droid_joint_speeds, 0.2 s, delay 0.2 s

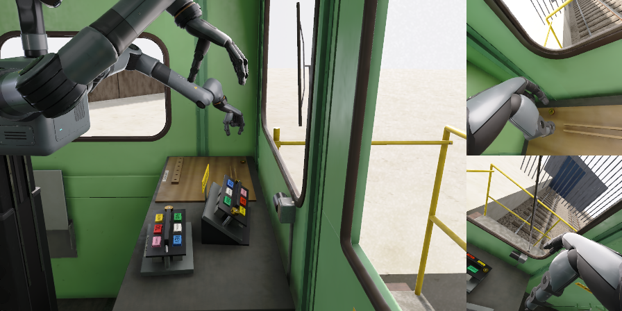R joints 80 65 -35 95 -108 100 -139, 561 -151 519, 0 0 -100, 100 0 0, 96, tips 17 -13 122, 29 106 123, 6 107 125, -18 107 121. L joints 47 98 -75 93 61 -38 69, 560 608 187, -1 -1 -100, -79 -62 1, 22, tips 17 -20 123, 26 -73 125, 6 -44 75, -13 -40 67. Torso joints 775. Base. Camera 655 -1095 639, -5 95 -31, 100 6 1

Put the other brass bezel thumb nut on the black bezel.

[0.00, 0.01, 0.00, 0.01, 0.00, 0.00, 0.00, 0.00, 0.000, 0.000, 0.000, 0.000, 0.000, 0.000, 0.000, 0.000, 0.000, 0.000, 0.000, 0.000, 0.12, -0.58, 0.03, -1.11, 0.29, -0.13, -0.34, 0.77, 0.000, 0.000, 0.000, 0.000, 0.000, 0.000, 0.000, 0.000, 0.000, 0.000, 0.000, 0.000, 0.000, 0.000, 0.000, 0.00]
